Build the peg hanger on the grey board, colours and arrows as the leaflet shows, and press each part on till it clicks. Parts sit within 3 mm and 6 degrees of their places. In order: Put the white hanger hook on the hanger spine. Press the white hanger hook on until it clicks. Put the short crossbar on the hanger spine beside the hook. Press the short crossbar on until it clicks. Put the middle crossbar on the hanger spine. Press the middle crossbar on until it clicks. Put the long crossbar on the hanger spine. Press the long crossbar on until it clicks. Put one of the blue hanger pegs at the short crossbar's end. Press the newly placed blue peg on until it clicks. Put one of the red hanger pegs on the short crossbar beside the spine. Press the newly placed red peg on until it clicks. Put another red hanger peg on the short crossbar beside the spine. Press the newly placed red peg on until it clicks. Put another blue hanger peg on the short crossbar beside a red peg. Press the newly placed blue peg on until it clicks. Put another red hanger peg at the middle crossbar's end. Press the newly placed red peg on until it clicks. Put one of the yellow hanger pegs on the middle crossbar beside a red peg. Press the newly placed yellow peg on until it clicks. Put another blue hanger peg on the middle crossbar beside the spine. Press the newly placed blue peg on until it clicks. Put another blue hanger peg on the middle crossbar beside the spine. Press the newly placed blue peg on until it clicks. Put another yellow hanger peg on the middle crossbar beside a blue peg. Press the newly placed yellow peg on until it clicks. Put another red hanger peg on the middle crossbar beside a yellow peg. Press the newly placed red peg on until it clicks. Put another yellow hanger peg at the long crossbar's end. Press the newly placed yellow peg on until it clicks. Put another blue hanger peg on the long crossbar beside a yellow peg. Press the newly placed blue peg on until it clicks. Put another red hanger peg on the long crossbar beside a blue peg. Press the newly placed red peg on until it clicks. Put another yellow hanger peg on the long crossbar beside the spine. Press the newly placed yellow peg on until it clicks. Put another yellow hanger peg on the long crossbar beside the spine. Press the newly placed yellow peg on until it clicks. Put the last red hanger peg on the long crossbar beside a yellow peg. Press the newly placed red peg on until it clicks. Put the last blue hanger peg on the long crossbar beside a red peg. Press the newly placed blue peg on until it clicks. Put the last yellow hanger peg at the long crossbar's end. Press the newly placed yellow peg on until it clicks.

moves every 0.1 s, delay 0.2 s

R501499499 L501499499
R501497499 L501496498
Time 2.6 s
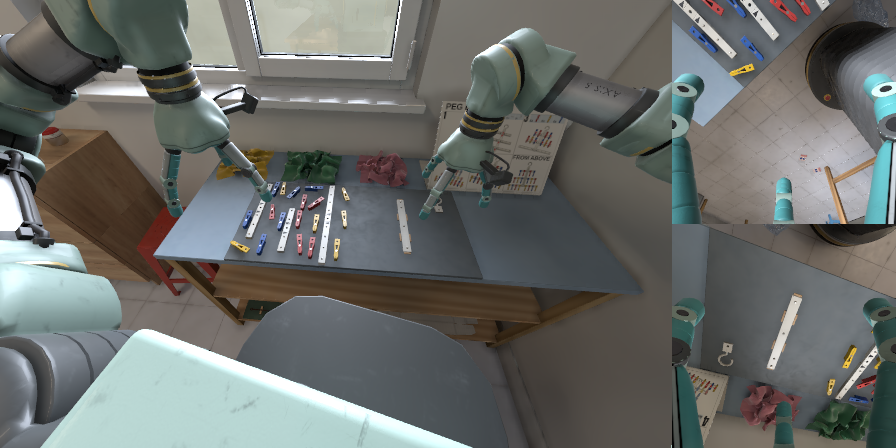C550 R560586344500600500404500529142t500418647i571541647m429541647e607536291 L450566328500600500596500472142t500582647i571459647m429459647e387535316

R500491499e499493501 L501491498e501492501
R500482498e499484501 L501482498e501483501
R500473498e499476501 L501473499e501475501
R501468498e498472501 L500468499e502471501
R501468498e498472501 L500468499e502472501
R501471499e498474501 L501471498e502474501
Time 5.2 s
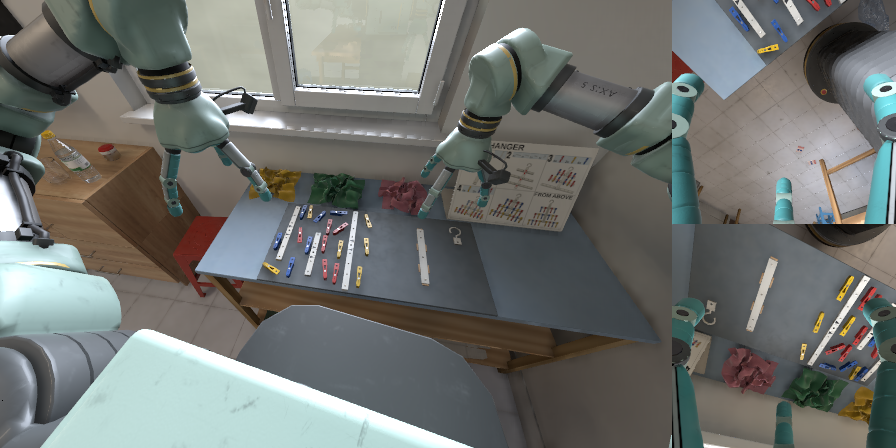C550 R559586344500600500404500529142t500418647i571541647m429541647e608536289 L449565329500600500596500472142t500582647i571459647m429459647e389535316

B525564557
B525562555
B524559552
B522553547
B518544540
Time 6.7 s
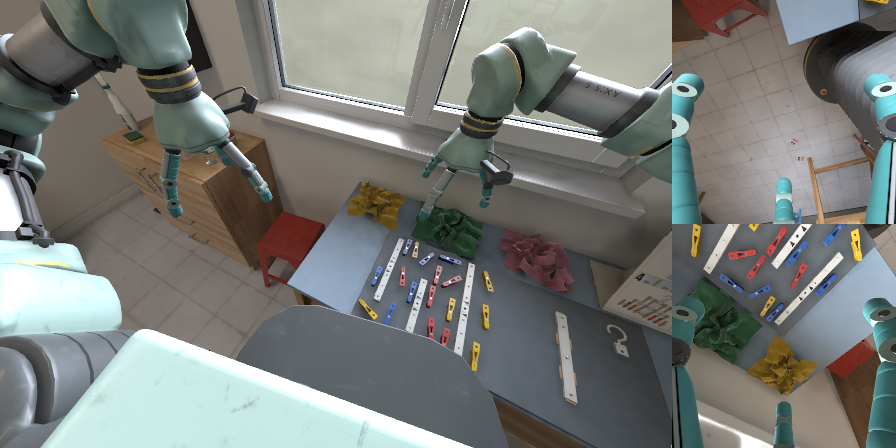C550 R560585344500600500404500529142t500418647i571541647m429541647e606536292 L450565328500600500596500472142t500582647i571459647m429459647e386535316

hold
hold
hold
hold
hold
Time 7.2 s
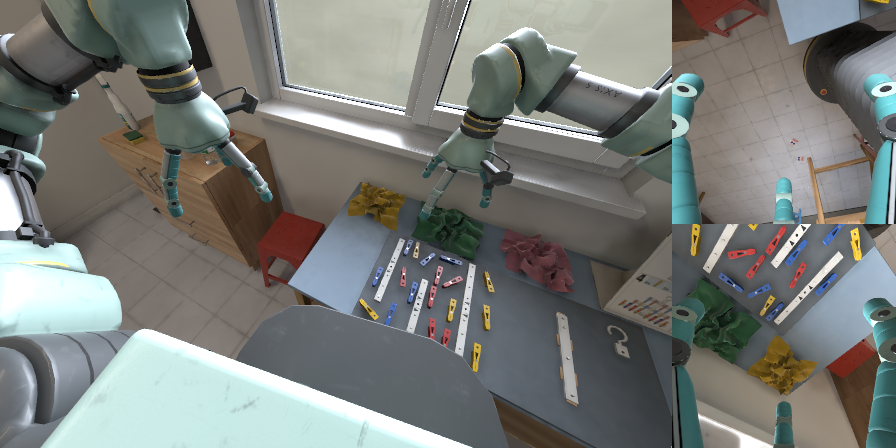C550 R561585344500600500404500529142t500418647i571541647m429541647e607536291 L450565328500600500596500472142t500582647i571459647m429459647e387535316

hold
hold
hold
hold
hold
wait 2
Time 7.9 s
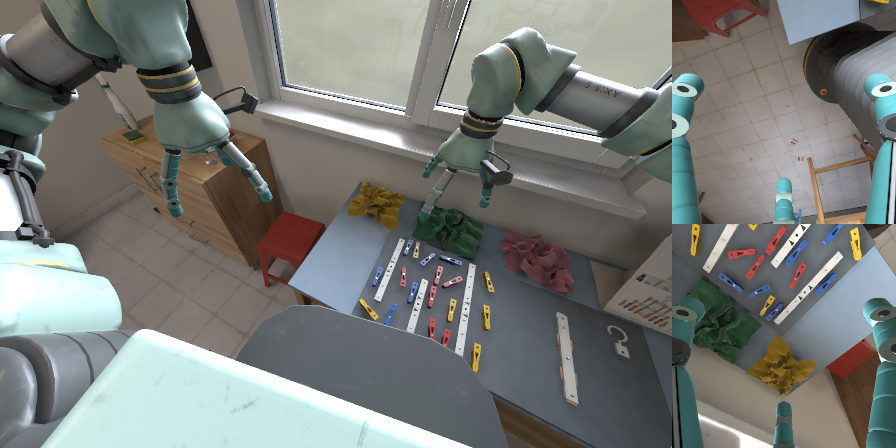C550 R560585344500600500404500529142t500418647i571541647m429541647e607536291 L450565328500600500596500472142t500582647i571459647m429459647e387535315

hold
R510504494t500503500i497498500m503498500
R521511488500501500500t500512500i490494500m510494500
R536519481500502500500i490494500m510494500
R545524477t500510499i491495499m509495499
R550527475500502500500t500507499i491495499m509495499
R551528474500502500500t500506500i490495500m510495500
R550527474500503499500t500505500i489494500m511494500
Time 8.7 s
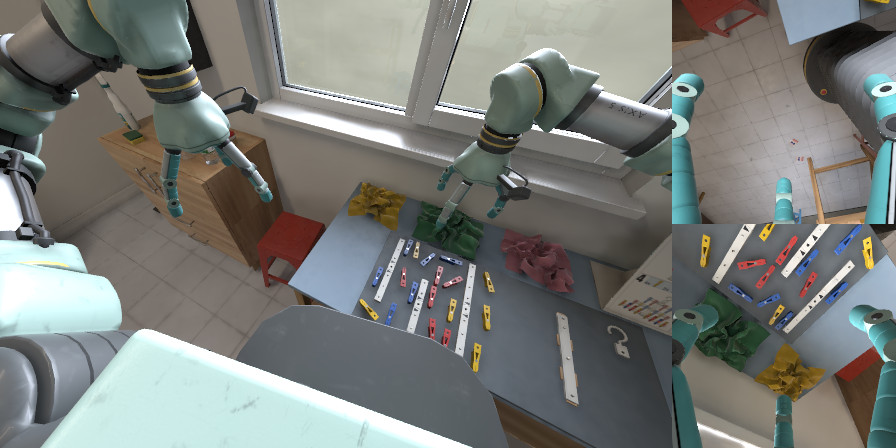C550 R571591339500600500405500530122t500430647i560534647m440534647e616540285 L450565328500600500596500472142t500582647i571459647m429459647e387535315

R550527474t500506500i489494500m511494500
R550527474501502499500t500507500i490494500m510494500
R550528474501502500500t500508500i490494499m510494499
R550528474500503500500t500509500i490494495m510494495
R550528474t500509500i490494491m510494491
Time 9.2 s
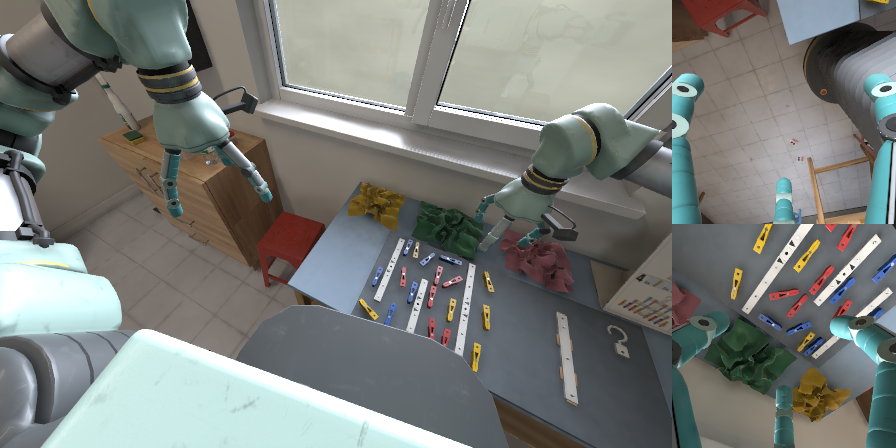C550 R593604328501600500406501533093t500440646i545526646m455526646e630548268 L450565328500600500596500472142t500582647i571459647m429459647e387535316

R550528475500502499500t500509500i488493487m512493487
R550528475501502499500t500511496i490494491m510494491
R550527475501503499500t500512493i496498495m504498495
R550527474t500512489i497498498m503498498
R549527474500502500500t500512489
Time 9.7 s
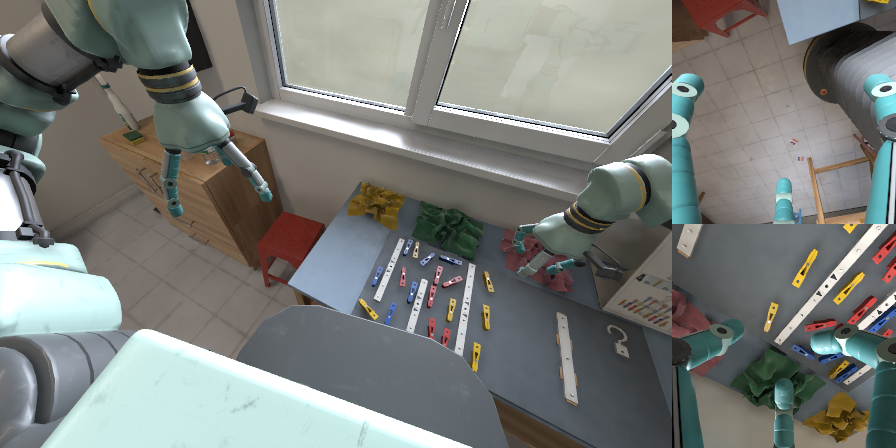C550 R615617317501600501407501536057t500454646i528516634m472516634e639554250 L450565328500600500596500472142t500582647i571459647m429459647e387535316

R549527475500502500500t500508497i497498499m503498499
R549527475500503499500t500500504i494496498m506496498
R550527475t500496503i499500500m501500500
R549527474500502499500t500500496
R549527475501502499500t500504494
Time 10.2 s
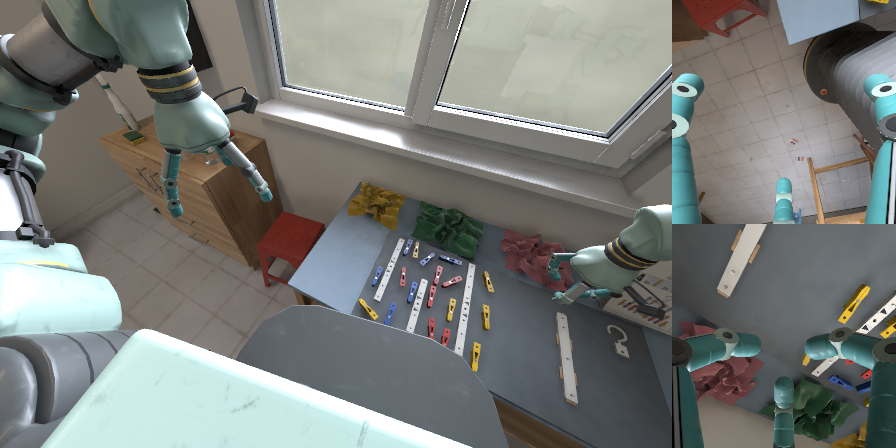C550 R638630306501600501408501540040t500469636i523513632m477513632e642559236 L450565328500600500596500472142t500582647i571459647m429459647e387535316

R549527475501503499500
R549527475t500500499i499499500m501499500
R549527474500502499500t500502500i501500500m499500500
R549527475500502499500
R549527475500503499500t500502500
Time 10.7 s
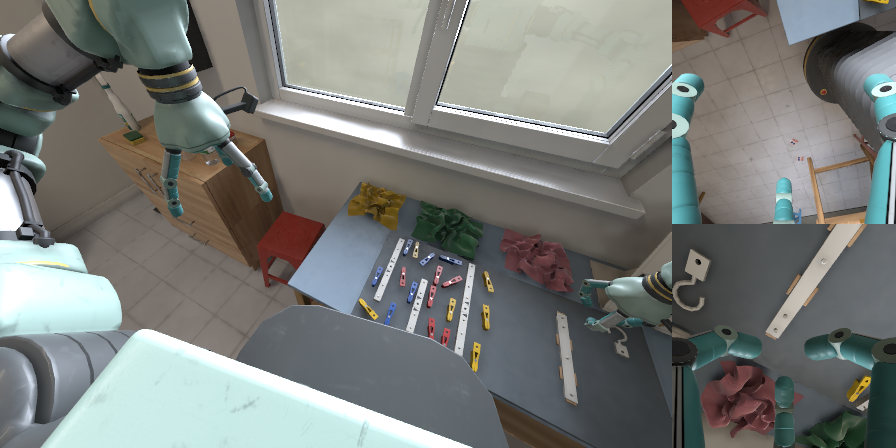C550 R660643295502600501410501543040t500471632i523514632m477514632e643563229 L450565328500600500596500472142t500582647i571459647m429459647e387535316

R548525476
R541522479501502499500
R532518483
R518511489
R508503495500501499500
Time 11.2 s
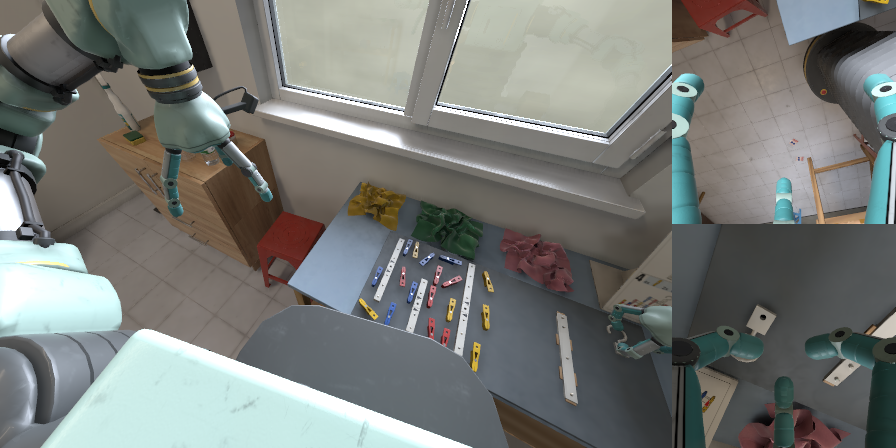C550 R682656284502600501411501546040t500472633i524514632m476514632e641569231 L450565328500600500596500472142t500582647i571459647m429459647e386535316

hold
hold
R498498500
hold
hold
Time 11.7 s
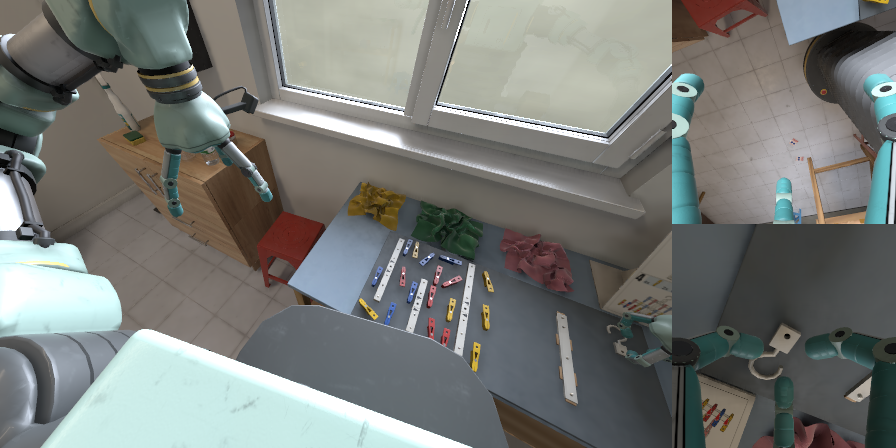C550 R687659282503600501412502547040t500472633i524514632m476514632e640572234 L450565328500600500596500472142t500582647i571459647m429459647e387535316

R498498499
R497497499
hold
hold
hold
R498507501
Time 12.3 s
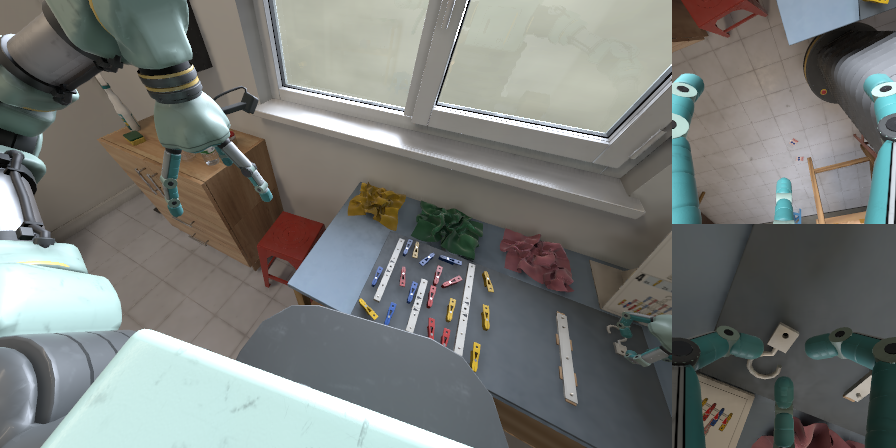C550 R686658282503600501412502547040t500472633i524514632m476514632e641571233 L450565328500600500596500472142t500582647i571459647m429459647e386535316

R497515502
R497520502
R498518501
R499513499
R498509499
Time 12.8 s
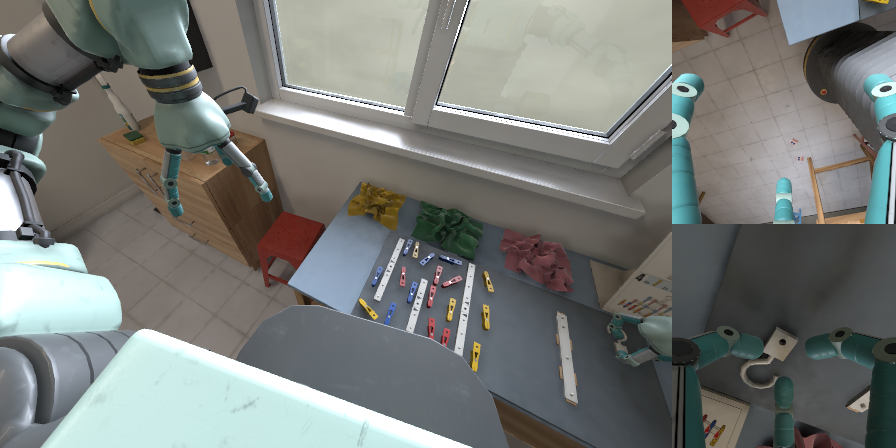C550 R686664283503600501412502547040t500472633i524514632m476514632e640574236 L450565328500600500596500472142t500582647i571459647m429459647e387535316

R499504499
hold
hold
hold
Rt500504500i497498500m503498500
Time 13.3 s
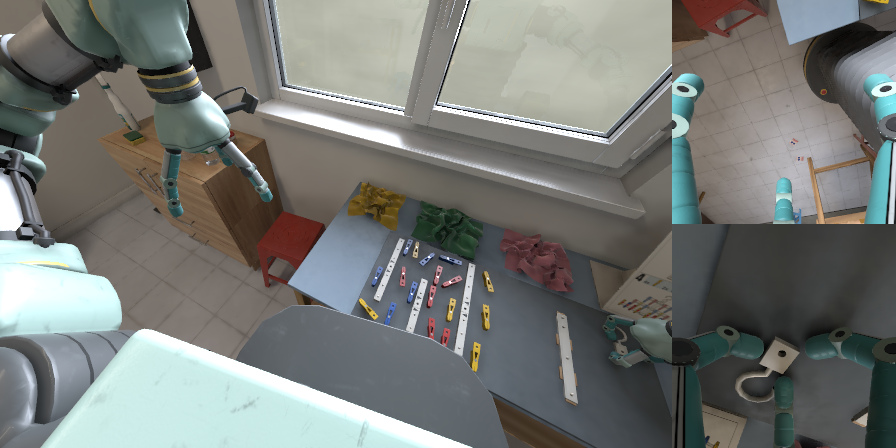C550 R686668283503600501412502547040t500472633i524514632m476514632e638577238 L450565328500600500596500472142t500582647i571459647m429459647e387535316

Rt500505500i496498500m504498500
hold
Rt500503500i496498500m504498500
Rt500503500i496498500m504498500
Ri496498500m504498500
Rt500499499i499499499m501499499
Rt500501498i497498497m503498497
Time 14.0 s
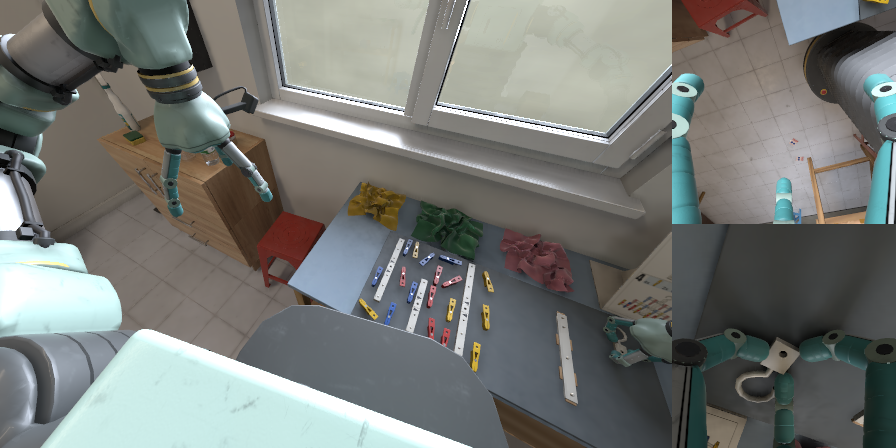C550 R686667283503600501412502547029t500478633i519511633m480512633e638577238 L450565328500600500596500472142t500582647i571459647m429459647e387535316

Ri496498497m504497497
Rt500503499i496498498m504497498
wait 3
R499498499i497498499
R499496499
R499492499
R499488499
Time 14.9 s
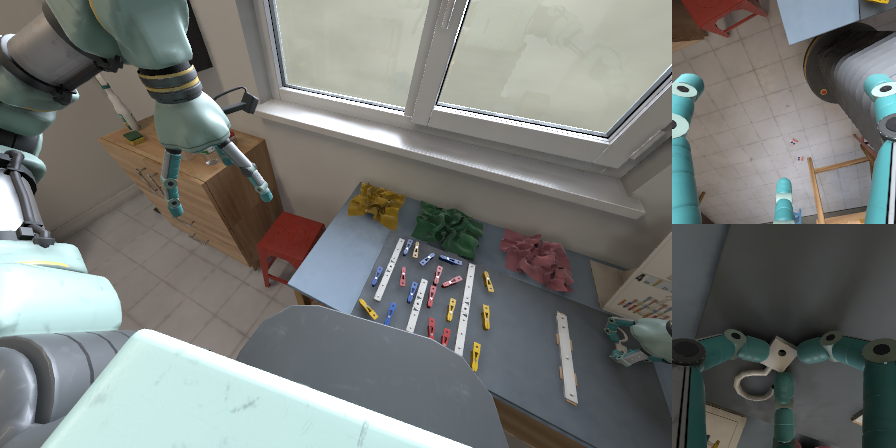C550 R686667283503600501412502547027t500478632i518510632m481511632e638577238 L450565328500600500596500472142t500582647i571459647m429459647e387535316

R499483499t500504498i496498498m504497498
R497480501i495497497m505496497
R490480506t500505497m506496497
R480483515i494496497e503486499
R469488525500499500500
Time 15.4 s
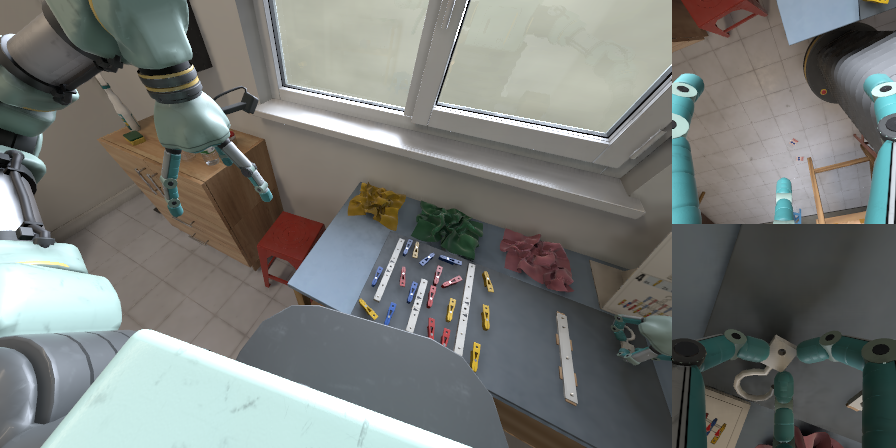C550 R686662283503600501412502547027t500478632i518510632m482510632e640574235 L450565328500600500596500472142t500582647i571459647m429459647e386535316

R460494533
R455499537
R454503537500499500500
R461508532
R469511524
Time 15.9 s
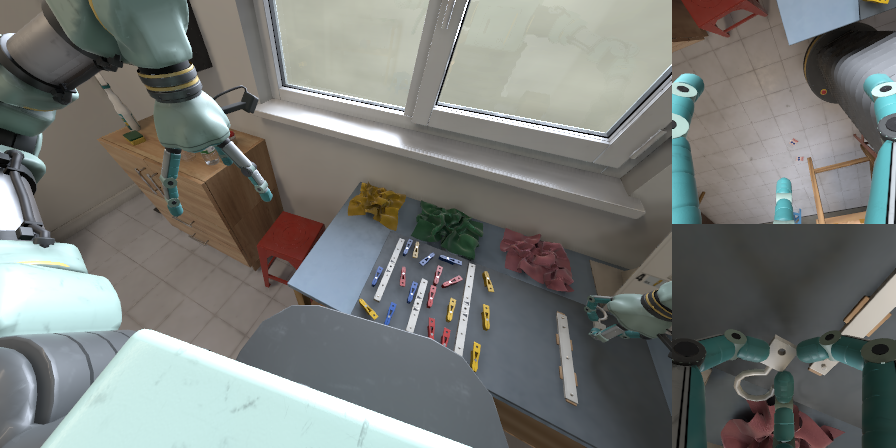C550 R671659296503600501411502546026t500478632i518510632m482511632e640570236 L450565328500600500596500472142t500582647i571459647m429459647e387535316

R482509514
R491504506
hold
Rm505495496
hold
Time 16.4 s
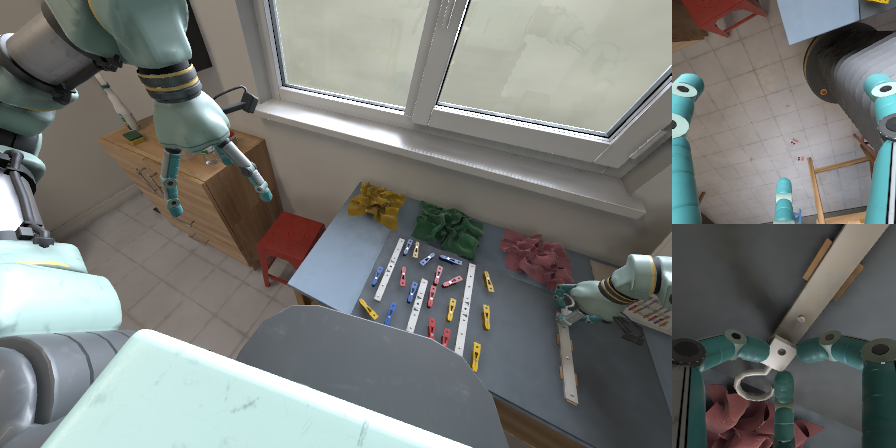C550 R661662304503600501411502546026t500478632i518510632m482511632e638573243 L450565328500600500596500472142t500582647i571459647m429459647e387535316

hold
hold
hold
R500498498
hold
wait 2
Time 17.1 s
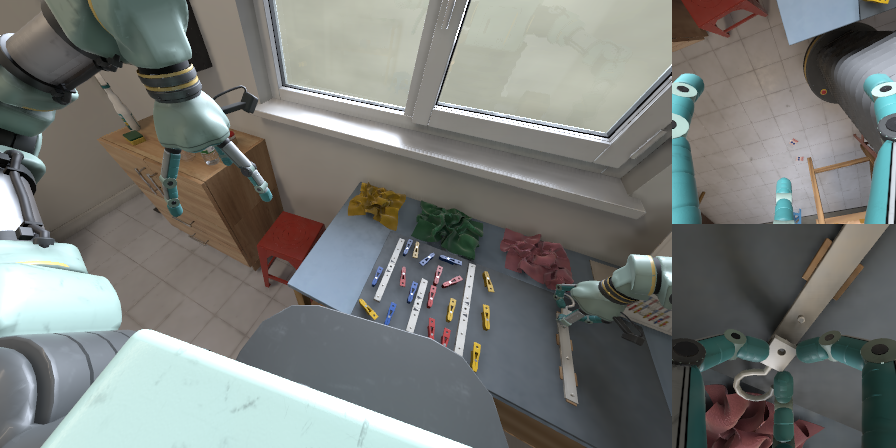C550 R661662304503600501411502546026t500477632i518510632m482510632e638573243 L450565328500600500596500472142t500582647i571459647m429459647e387535316

R498501500499498501500
R497504500498496501500
R497506500498496501500
R499505500
R499503500
hold
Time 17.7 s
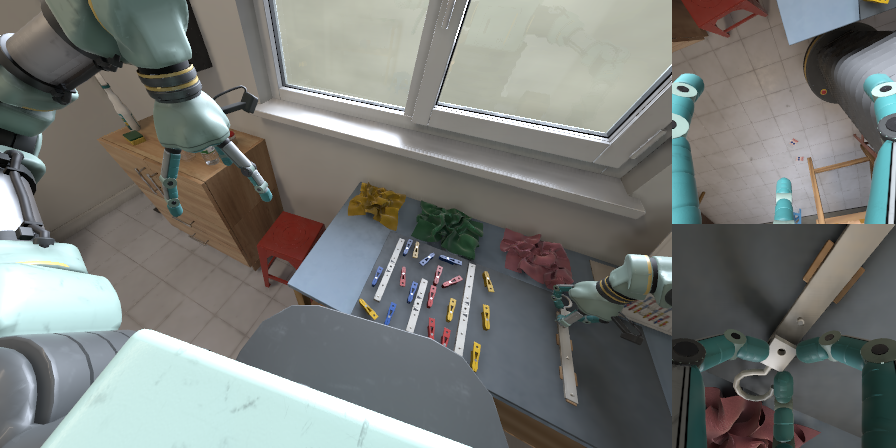C550 R661664304502600500410502543026t500477632i518510632m482510632e638573244 L450565328500600500596500472142t500582647i571459647m429459647e387535316

Ri495496497m505495497
R499498499
hold
Rt500504498i496497498m504496498
R500499499t500502499i499499499m501499499
Rt500499500i501500500m499500500
Rt500498500i502501500m498501500
R499497499t500496500i503502500m496502500
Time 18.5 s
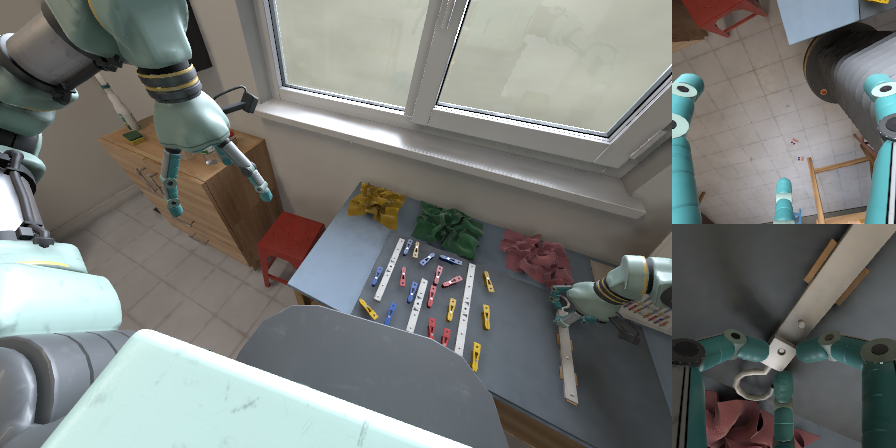C550 R661665304502600499409502542027t500477633i518510632m482510632e637574245 L450565328500600500596500472142t500582647i571459647m429459647e387535316

R498492499t500495500i504503500m495503500
R497488500500500501500i505503500
R491488501502500505500
R484493502504500509500m499501500
R483498501505500510500
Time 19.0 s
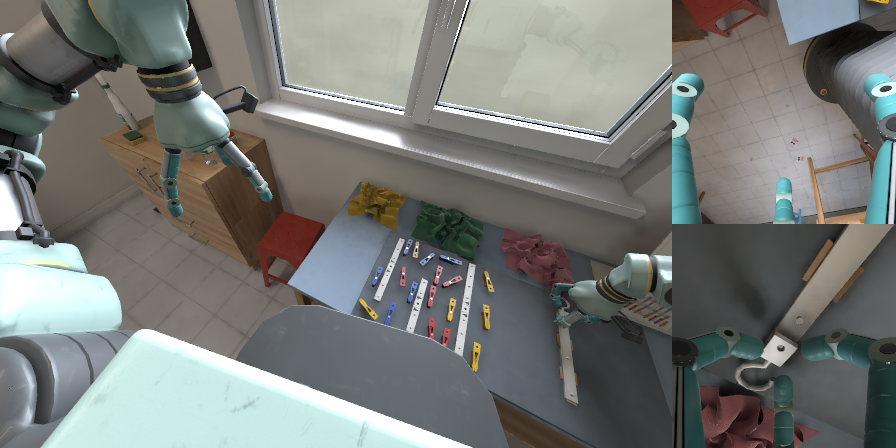C550 R660663304501600499409501542037t500472632i523513632m477513632e638573244 L450565328500600500596500472142t500582647i571459647m429459647e387535316

R488503501503500507500
R494507500502500504500
R497512500
R498514499
R498514499
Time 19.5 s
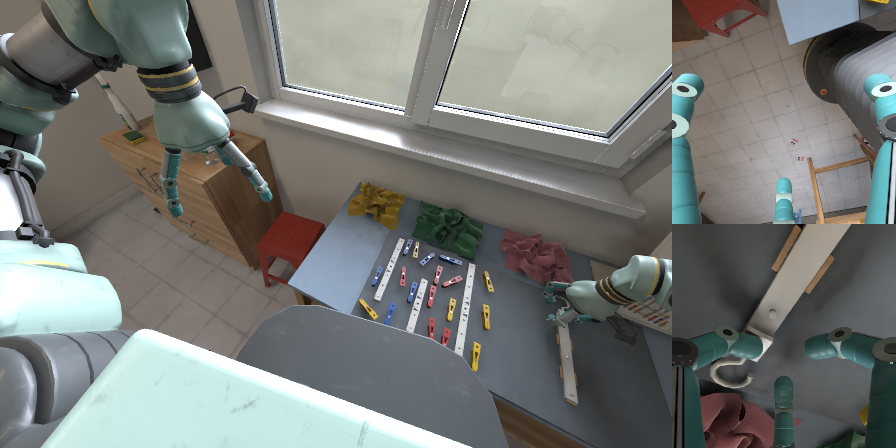C550 R655664305490599504410489542039t500472632i524514632m476514632e638574243 L450565328500600500596500472142t500582647i571459647m429459647e387535316

R497513499
Rt500497505
Rt500496507
hold
Rt500495509
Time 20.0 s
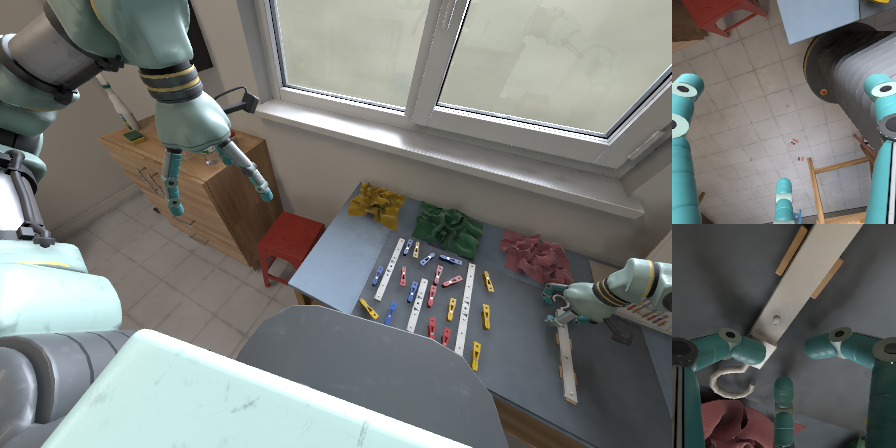C550 R656666306492600505410491543037t500475627i524514632m476514632e638576245 L450565329500600500596500472142t500582647i571459647m429459647e388535317

R496507500t500489510i504503501m495503501
R496495500t500481516i512507511m488507511
R498481499500500502500t500466519i515509513m485509513
R508472493503506502500t500456514i522513512m478513512
R521470484505514501500t500459505i516509505m484509505
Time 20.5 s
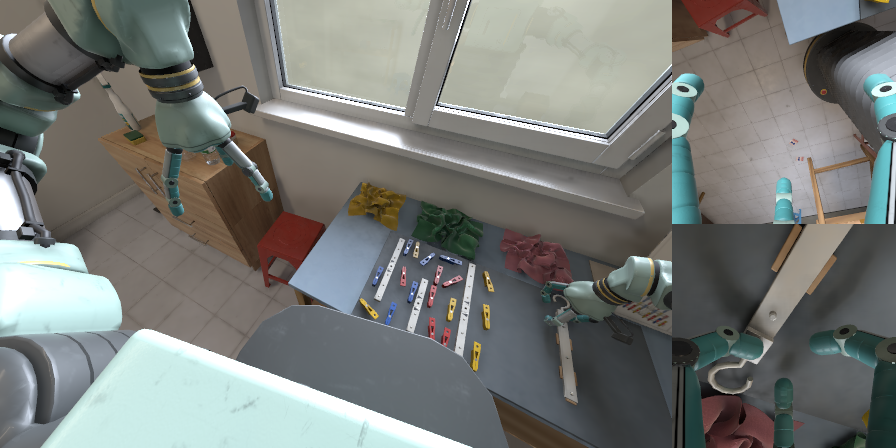C550 R655663306492600504410491542052t500470635i532518639m469518639e638575244 L450565329500600500596500472142t500582647i571459647m429459647e388535317

R534470475509524499500t500484499
R541468470511530497500t500506499
R546466467513534495500t500513501
R547463468512535494500t500510501
R547461469511536493500
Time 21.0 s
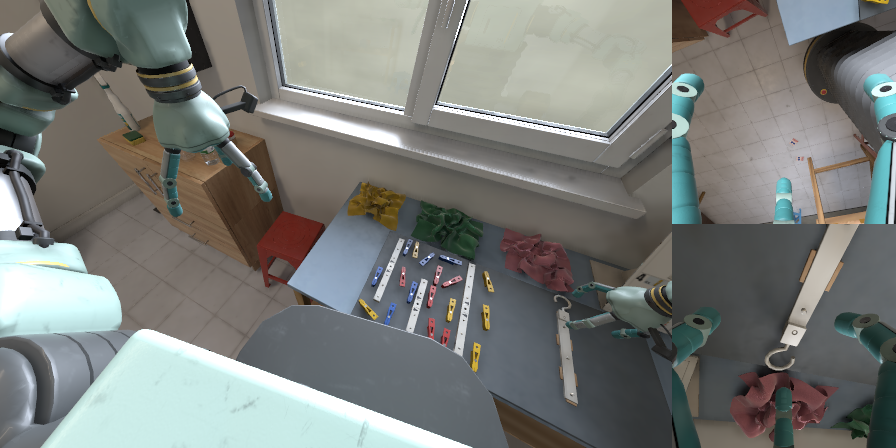C550 R667651298497599517426487566104t500435646i550529646m450528646e642568230 L450565328500600500596500472142t500582647i571459647m429459647e386535316

R547461470510536492500
R547461469510536490500
R547461469509535489500
R546461469507535488500
R545462471506535488500
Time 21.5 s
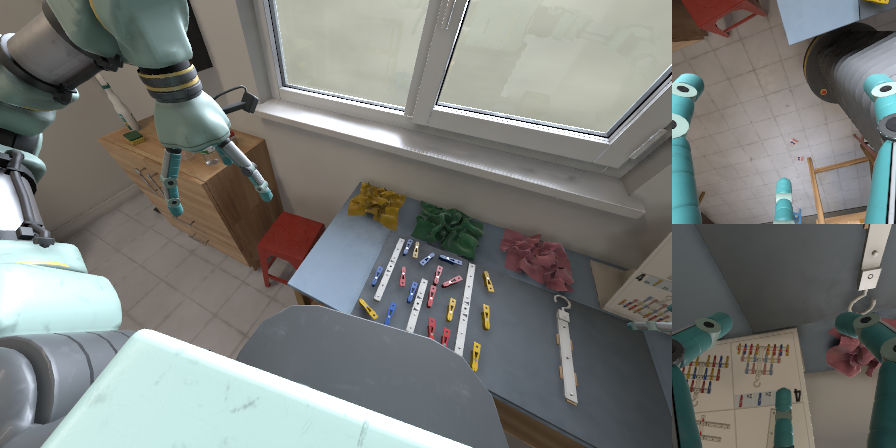C550 R689634284522594528469480593100t500441647i550529646m450529646e643559211 L450565328500600500596500472142t500582647i571459647m429459647e387535316

R539467475504531490500
R531473481503524492500
R518484488501514495500
R507492494
hold
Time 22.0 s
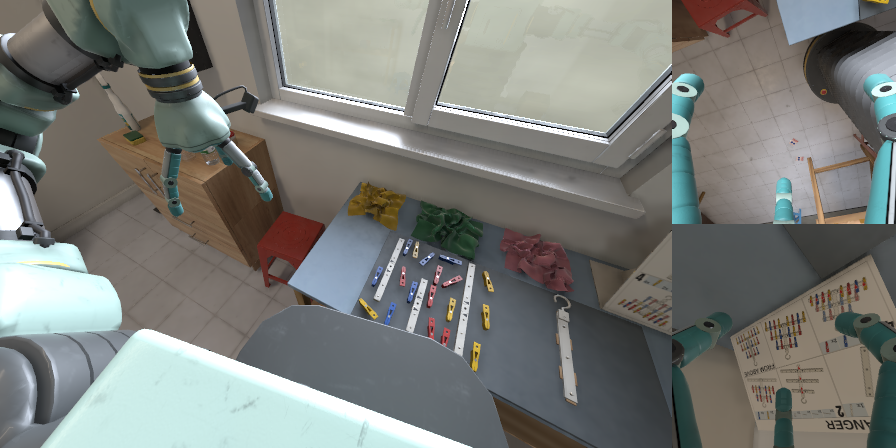C550 R708620273547586518510474596100t500442647i550529646m450528646e642555204 L450565328500600500596500472142t500582647i571459647m429459647e387535316

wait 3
R498498500
hold
hold
Rt500499500i501501500m499501500
Rt500493501i506504501m494504501
Rt500485501i513508501m486508501
Rt500480500i518510500m482511500
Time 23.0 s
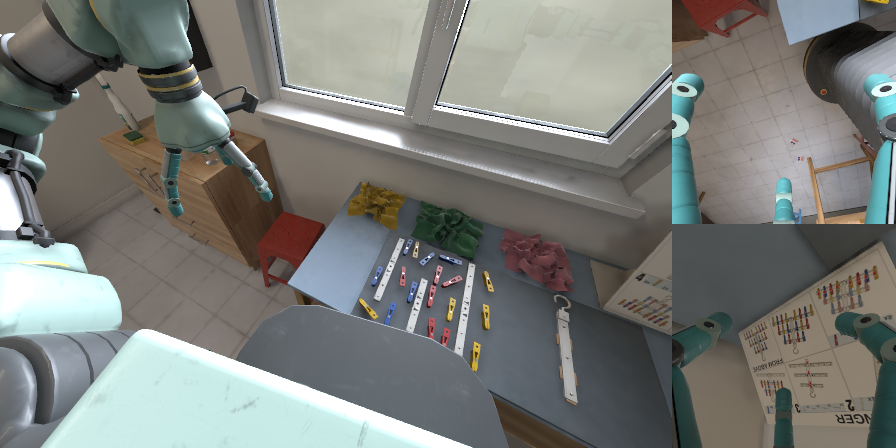C550 R709619272548586517513474596100t500441647i550529646m450529646e642555204 L450565328500600500596500472142t500582647i571459647m429459647e387535316

Rt500486499i515509499m485509499
Rt500490499
Rt500496500
Rt500498500
hold
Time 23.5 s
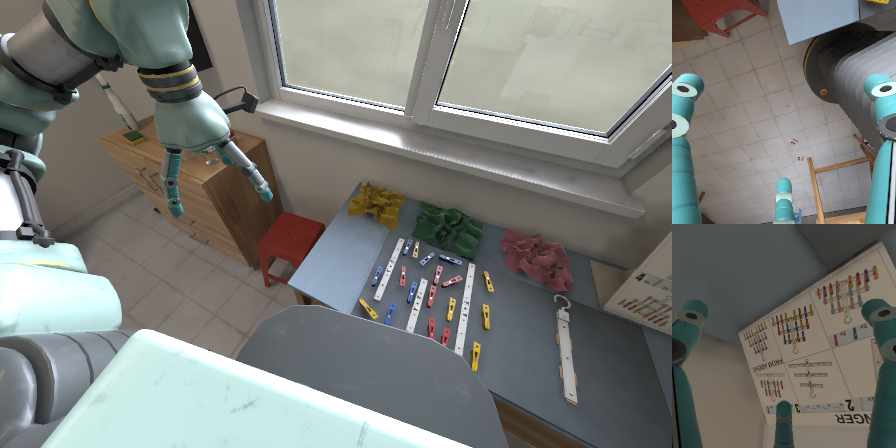C550 R709619272548586517513474596142t500420647i570541646m430541647e642555204 L450565328500600500596500472142t500582647i571459647m429459647e387535316

R491499501500496501500t500510499i492495500m508495500
R477500505499487502500t500512499i489494500m511494500
R458501510497476504500t500511500i490494500m510494500
R441502514495465506500t500508500i490494500m510494500
R429503517494458508500t500507500i490494500m510494500
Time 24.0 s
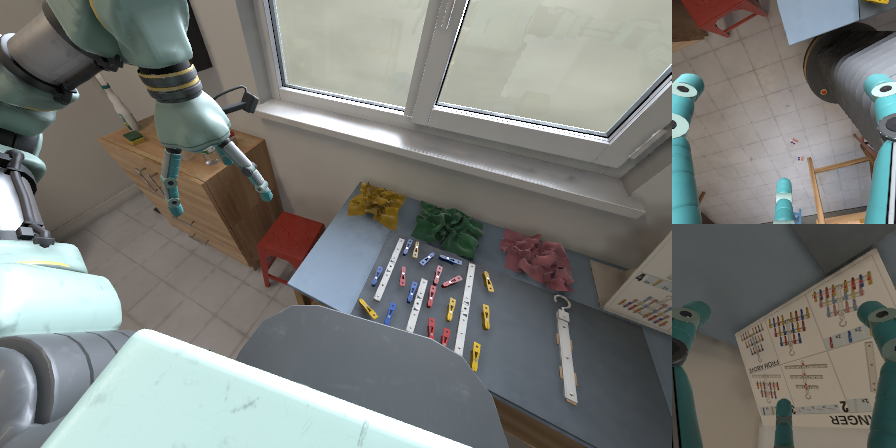C550 R706619273547586519508475596132t500426647i564537647m436537647e642554203 L450565328500600500596500472142t500582647i571459647m429459647e386535316

R424503519493454508500t500506500i490494500m510494500
R423503520491453507500t500506500i490494500m510494500
R423504520490453506500t500506500i490494500m510494500
R423504521489454505500t500507500i490494500m510494500
R423504521489454503500t500508500i490494500m510494500
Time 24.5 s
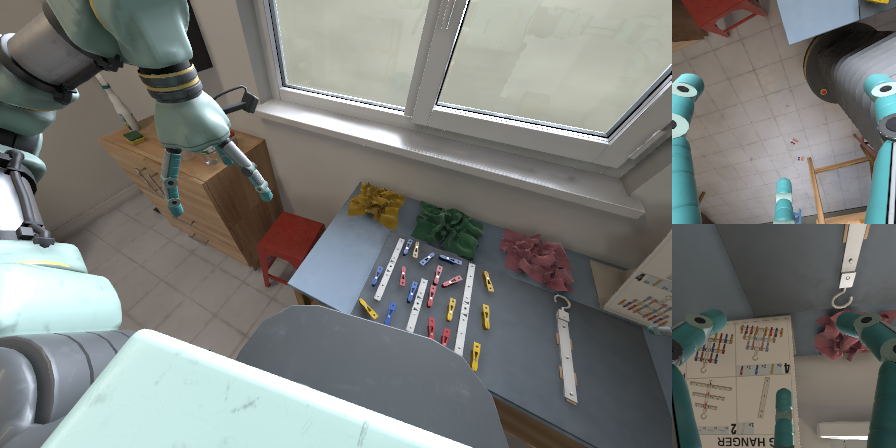C550 R676621282522592532452482586102t500437647i550529647m450528647e641552198 L450565328500600500596500472142t500582647i571459647m429459647e387535316

R423504522489454502500t500509500i490494500m510494500e506512533
R423504521490454500500t500509500i490494500m511494500e506512540
R422504522490454499500t500509500i489494500m511494500e504513549
R422504521490454497500t500511500i490494500m510494500e502513556
R422504521490454495500t500512500i495497500m505497500
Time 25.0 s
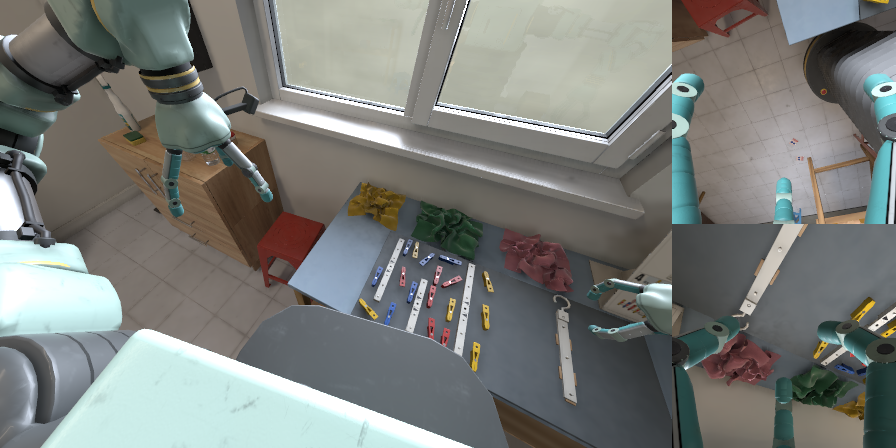C550 R641625291497598521407490536071t500450647i535520647m465520647e643556208 L450566328500600500596500472142t500582647i571459647m429459647e387535316

R422504521491454494500t500512500i496498500m504498500
R428504519493458493500t500512500
R439503516495465494500t500503499i494497498m506497498
R459501510497476496500t500503500i499499500m501500500
R479500505498487498500t500503500
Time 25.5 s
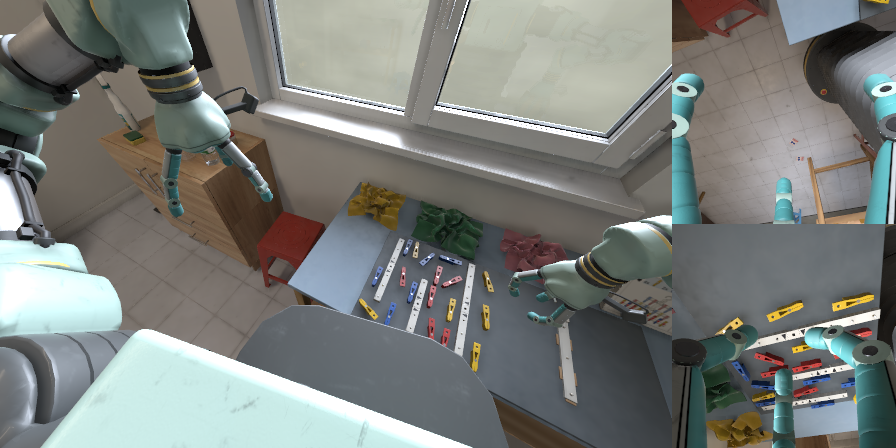C550 R607627300496600504406498467045t500467647i526515647m475515647e642561236 L450565328500600500596500472142t500582647i571459647m429459647e387535316

R493499500i502501501
Rt500502500
hold
hold
hold
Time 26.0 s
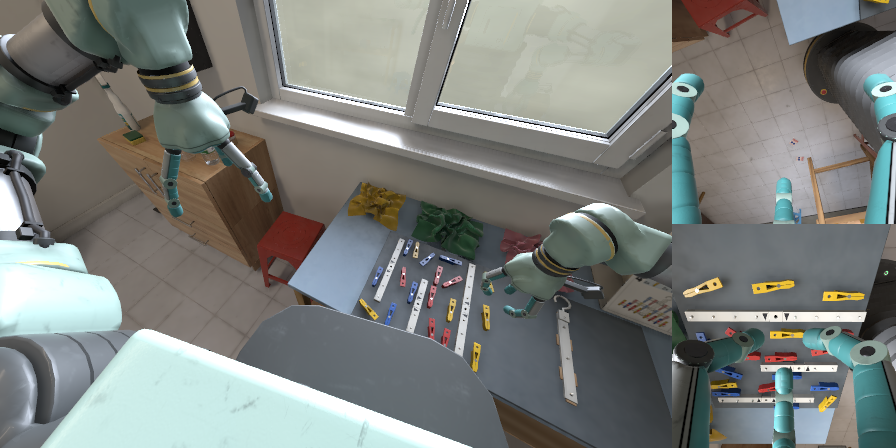C550 R597627303500600500415500447040t500472647i524514647m476514647e639562247 L450565328500600500596500472142t500582647i571459647m429459647e387535316

hold
R501499499
hold
hold
hold
R492505499500490500500
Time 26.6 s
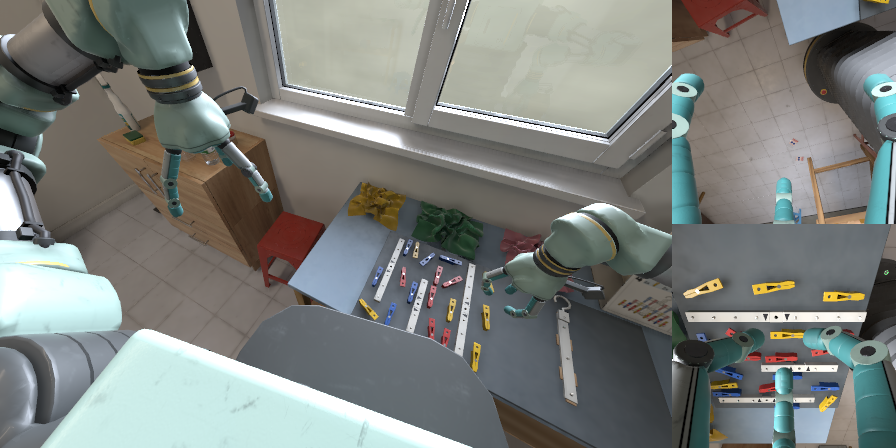C550 R597627303500600500415500447040t500472647i525514647m476514647e639562247 L450565328500600500596500472142t500582647i571459647m429459647e387535316

R484511499501478499500
R473519498501462499500
R467523498502452499500
R463526497502447499500e489507526
R462526498502445499500
R463526498502445500500
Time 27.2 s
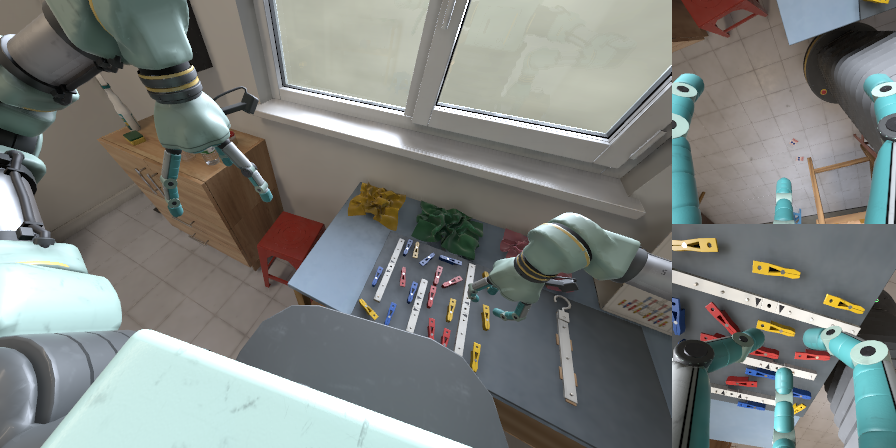C550 R590633303501600501441501419040t500472647i525514647m476514647e637565252 L450565328500600500596500472142t500582647i571459647m429459647e387535316

R463526498502445500500
R463527497502445501500
R462527497502445501500
R463526497502445501500
R464524498502446501500
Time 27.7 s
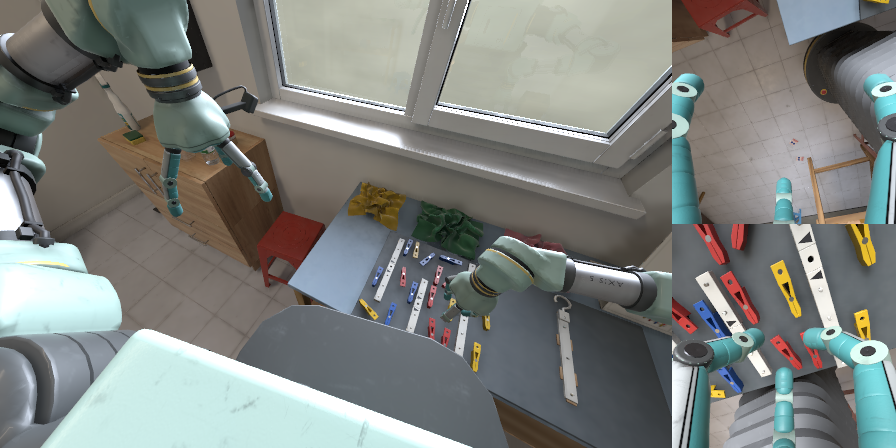C550 R573646302499600504522504403040t500472647i525514647m476514647e631568264 L450565328500600500596500472142t500582647i571459647m429459647e387535316

R469521498502453502500
R476518499501463502500
R486511498501478501500
R494505499
hold
